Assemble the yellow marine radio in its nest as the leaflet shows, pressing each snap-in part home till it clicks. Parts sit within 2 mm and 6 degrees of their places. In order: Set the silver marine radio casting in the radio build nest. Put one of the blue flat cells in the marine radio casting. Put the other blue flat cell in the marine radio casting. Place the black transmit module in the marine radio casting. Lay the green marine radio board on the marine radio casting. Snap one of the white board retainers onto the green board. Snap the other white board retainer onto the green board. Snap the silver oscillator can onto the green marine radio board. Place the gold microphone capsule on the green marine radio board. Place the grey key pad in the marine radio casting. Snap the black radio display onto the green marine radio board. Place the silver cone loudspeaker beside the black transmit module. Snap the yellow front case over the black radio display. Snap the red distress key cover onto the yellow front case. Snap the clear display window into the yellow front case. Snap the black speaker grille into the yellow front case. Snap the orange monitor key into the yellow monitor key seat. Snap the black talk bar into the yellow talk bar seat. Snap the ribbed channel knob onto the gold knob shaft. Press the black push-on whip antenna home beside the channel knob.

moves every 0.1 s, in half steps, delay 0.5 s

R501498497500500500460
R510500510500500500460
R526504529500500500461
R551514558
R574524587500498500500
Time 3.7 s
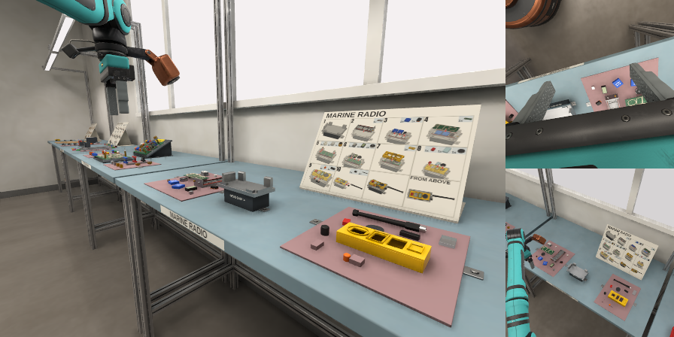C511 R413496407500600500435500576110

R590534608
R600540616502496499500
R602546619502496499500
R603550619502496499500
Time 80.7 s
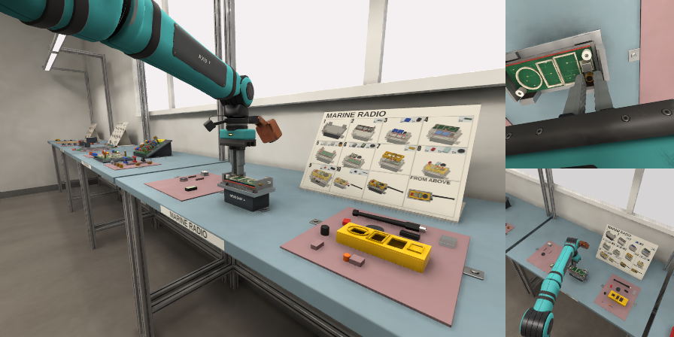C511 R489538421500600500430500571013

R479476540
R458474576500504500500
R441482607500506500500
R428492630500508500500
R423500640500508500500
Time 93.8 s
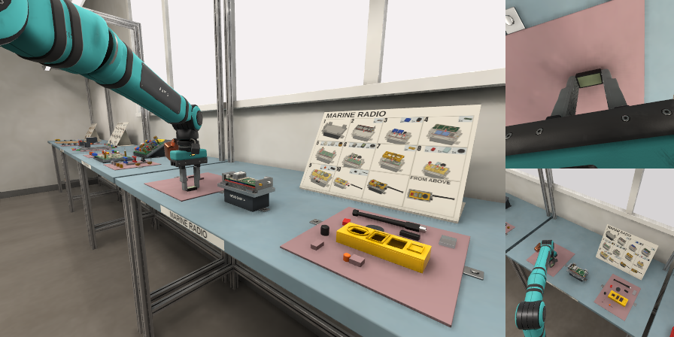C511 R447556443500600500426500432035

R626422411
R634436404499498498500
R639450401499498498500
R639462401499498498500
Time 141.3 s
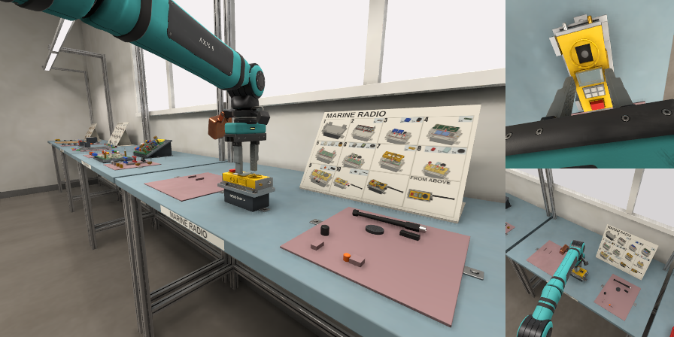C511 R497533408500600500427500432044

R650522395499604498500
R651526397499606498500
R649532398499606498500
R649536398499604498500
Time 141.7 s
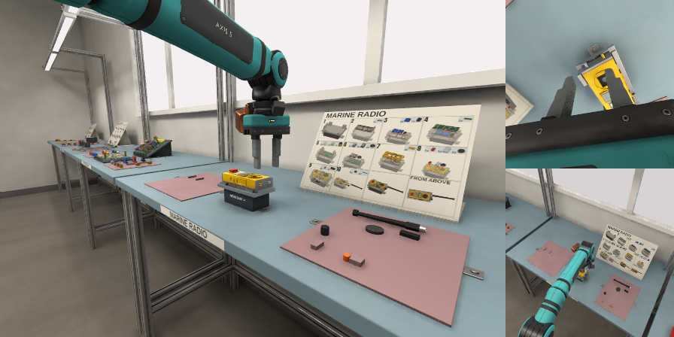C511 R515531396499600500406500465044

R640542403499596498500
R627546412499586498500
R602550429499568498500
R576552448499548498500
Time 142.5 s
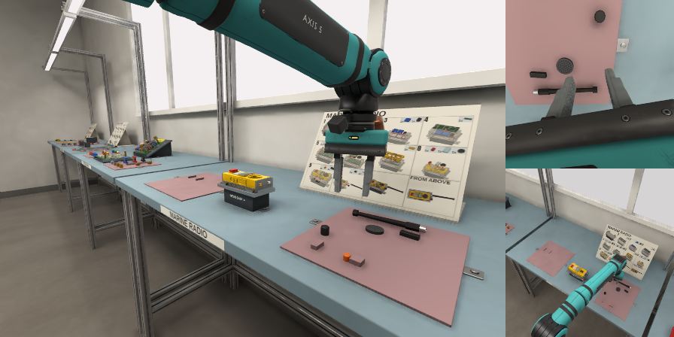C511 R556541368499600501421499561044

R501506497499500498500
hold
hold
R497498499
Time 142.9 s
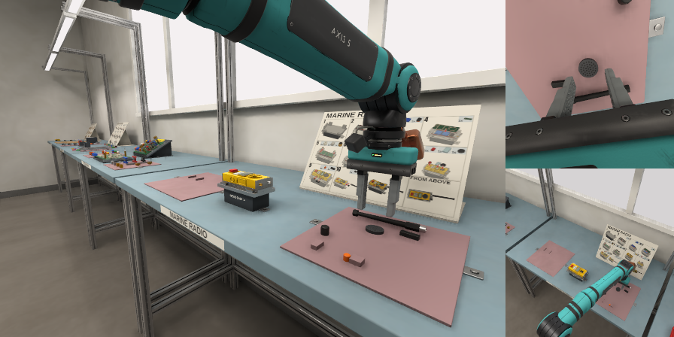C511 R563548363500600501430499571044

hold
hold
hold
R494496501
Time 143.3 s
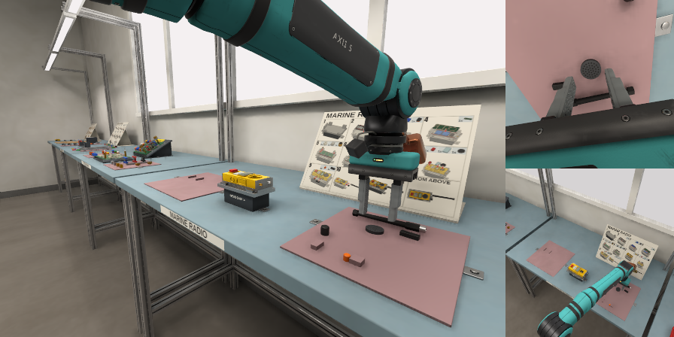C511 R563550363500600500430500571044

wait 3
R498498501
hold
hold
R499518498
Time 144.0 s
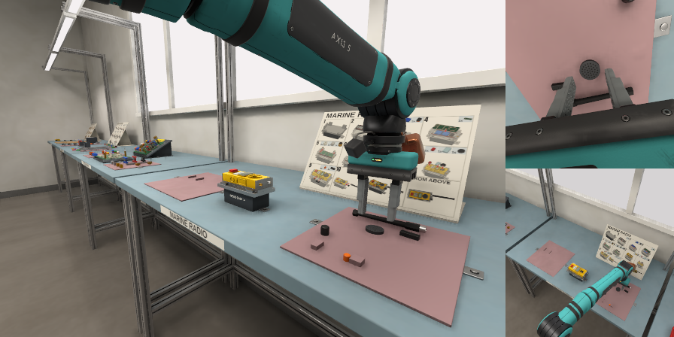C511 R562549363500600500430500571044

R499534498
R499544498
R499538498
R497522499
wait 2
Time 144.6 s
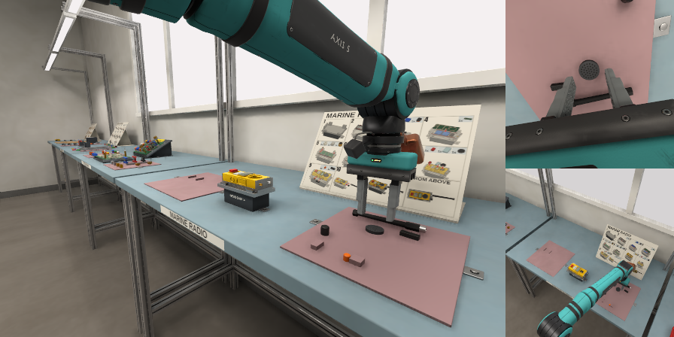C511 R562551363500600500430500571044

hold
hold
R500498500500500500477
hold
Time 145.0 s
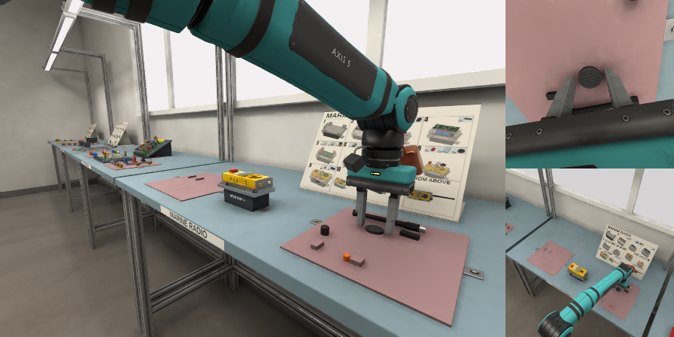C511 R562556363500600500430500571044

hold
hold
R497482499500502500500
R496456500500508500500
R480424509500524500500
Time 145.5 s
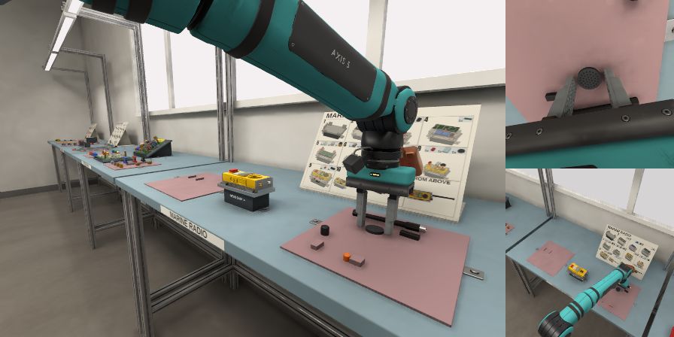C511 R562556363500600500430500571032

R456398525500550500500
R426390544500572500500
R397398562500588500500
R377416576500596500500
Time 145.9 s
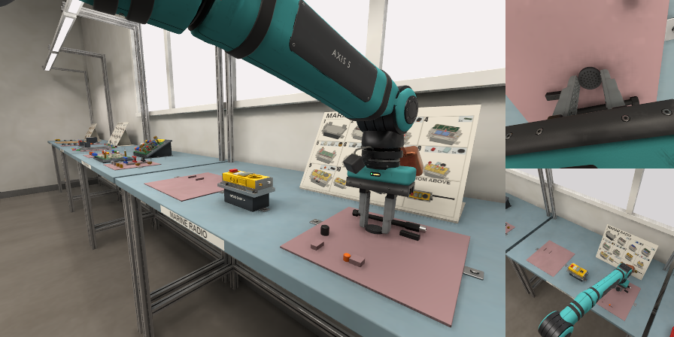C511 R563555363500600500430500572032

R365434583500600500500
R358450587500602500500
R357460588500604500500
R355468589501602502500
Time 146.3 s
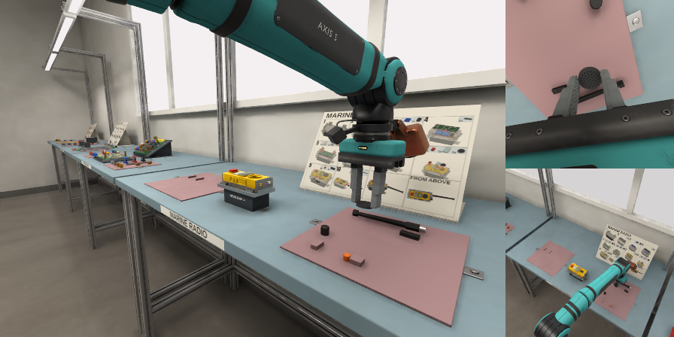C511 R555540368500600500455500589032

R353474590501602502500
R360482586501594502500
R370488580501584502500
R390498566501566502500
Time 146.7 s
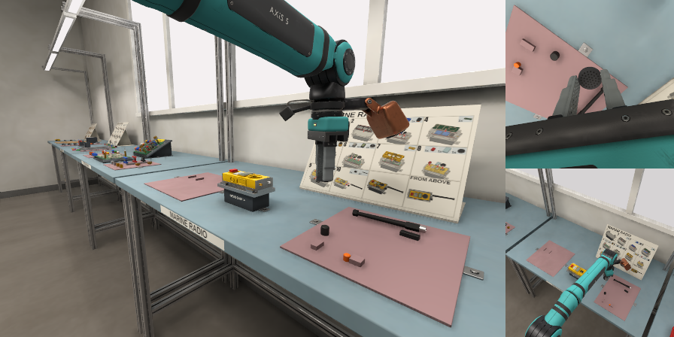C511 R535532381501600500506500600032

R411506554501548502500
R435512539501532502500
R458516524
R477516513
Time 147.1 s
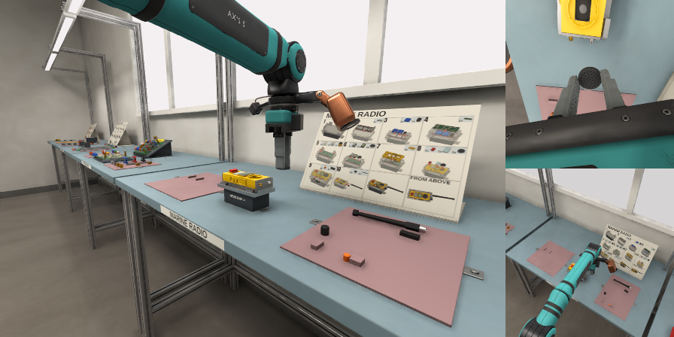C511 R514528395501600500553500585032

hold
hold
R499500498
hold
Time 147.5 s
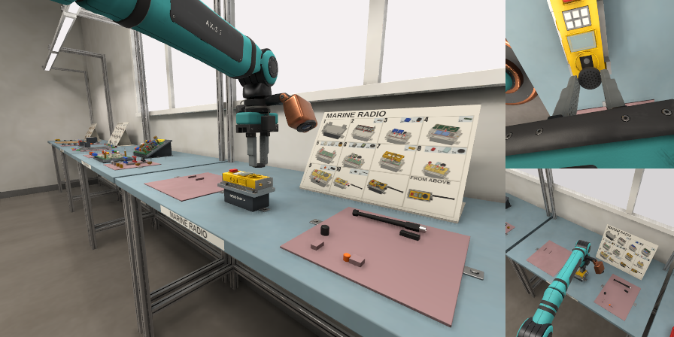C511 R502530402501600500570500571032

hold
hold
hold
R502498495
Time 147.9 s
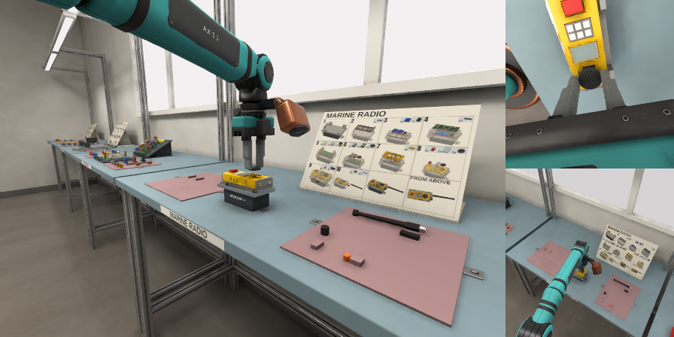C511 R501531403500600500571500570032

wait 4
R501508497
R501518497
R501524497
R499522498
R499518498
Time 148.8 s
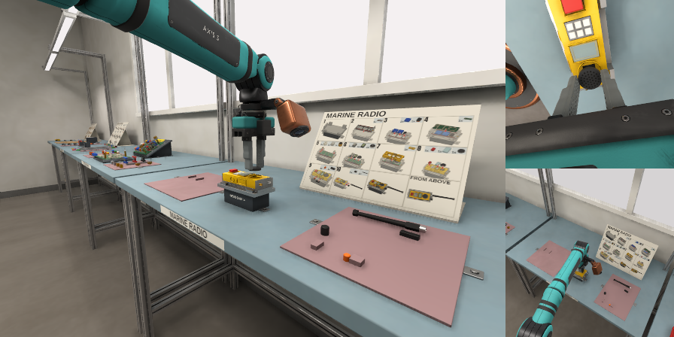C511 R501532403500600500571500570032

R499516498
R499516498
R499518498
R499520498
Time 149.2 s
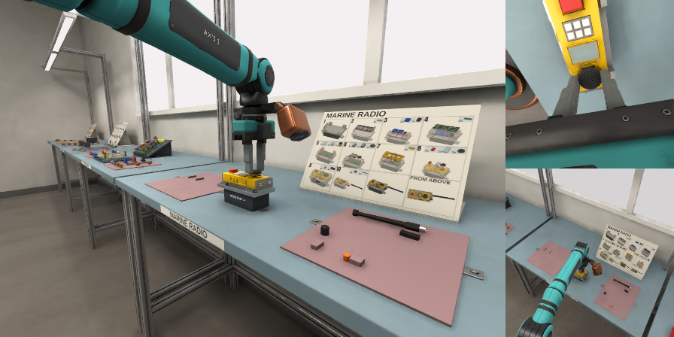C511 R502535403500600500571500570032

R499522498
R501516497
R501508497
R501502497
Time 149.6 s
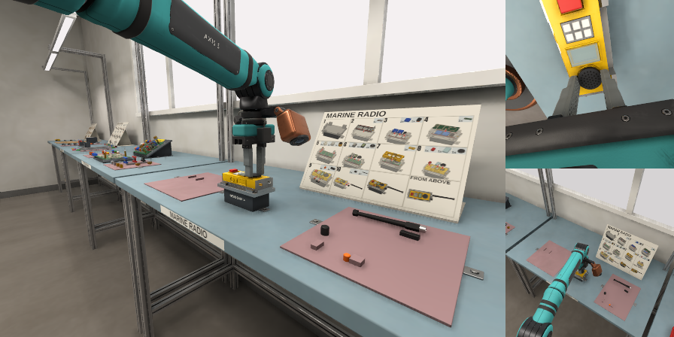C511 R501536403500600500571499570032

R501498497
R499496498
hold
hold
R499496498500500500500
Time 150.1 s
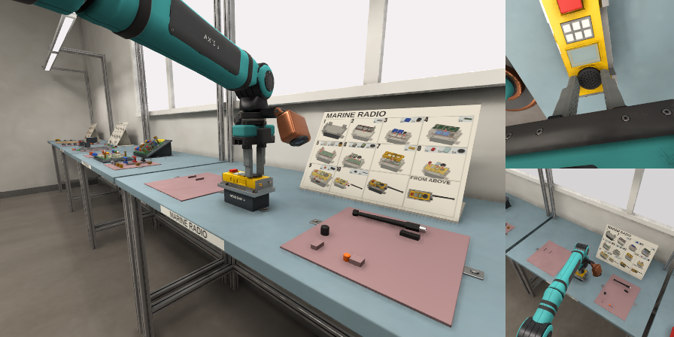C511 R501536403500600500571500570032

hold
hold
R501496497500500500510
R501496497500500500507
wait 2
R500494496
R502474492
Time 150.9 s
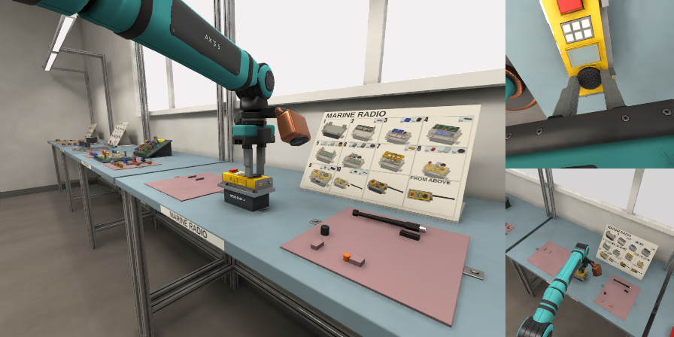C511 R501536403500600500571500570032

R508454482498500497500
R530454447489500488500
R554466405480498477500
R574488371471498468500
R582500353468496463500
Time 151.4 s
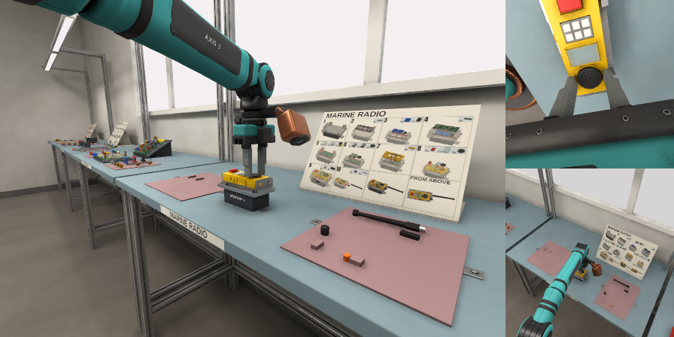C511 R502536403500600500571500570039

R586510346464496461500
R588516347464496461500
R588522347461496460500
R588526347461498460500
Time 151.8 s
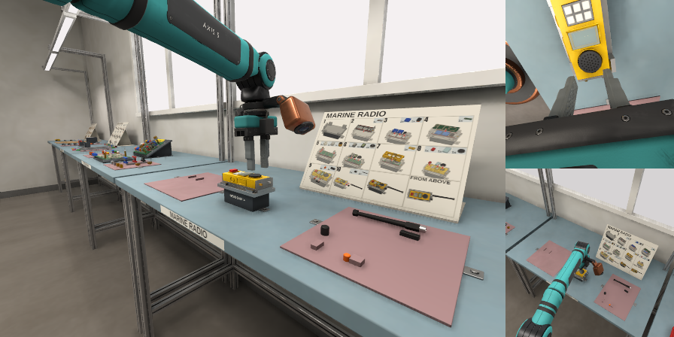C511 R506531395506600494571500571039

R587530348461498460500
R584536352464498461500
R576540366467496466500
R563542384472496470500
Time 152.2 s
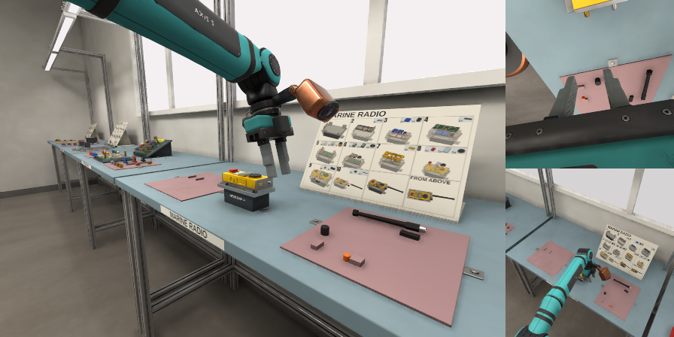C511 R519532373525594477569499572039

R548546413478498478500
R534546437487498485500
R520542461492500491500
R511534478
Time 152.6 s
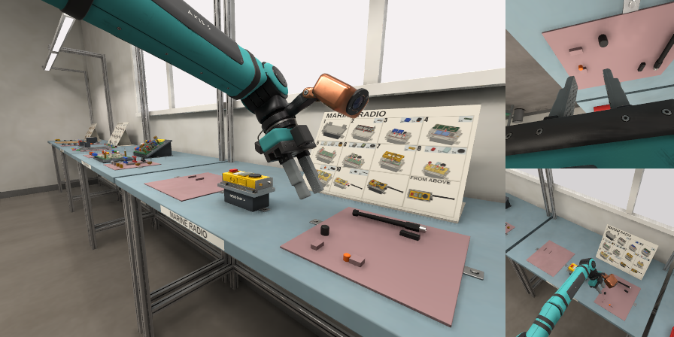C511 R532537351542582461568499573039

hold
hold
R499502498
hold
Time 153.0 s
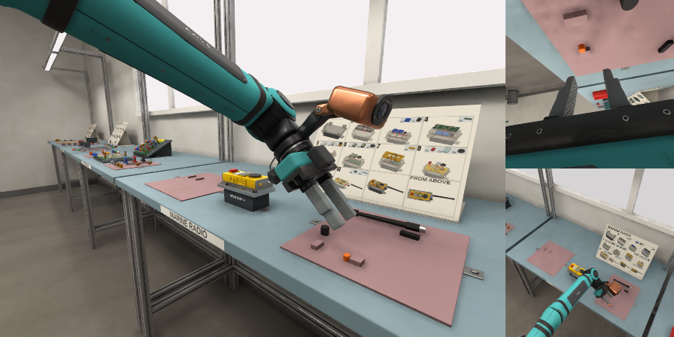C511 R539544338551572453567500574039

hold
hold
hold
R497498499
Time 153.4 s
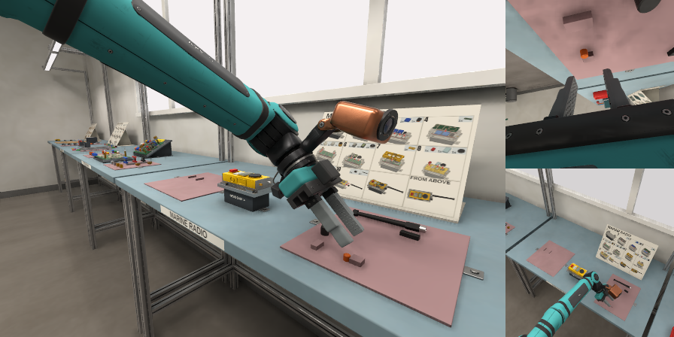C511 R540548336552571452567500574039

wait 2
R497506502500500500482
R497514502
R497524502
R497530499
R497532499
R499530498
R499520498
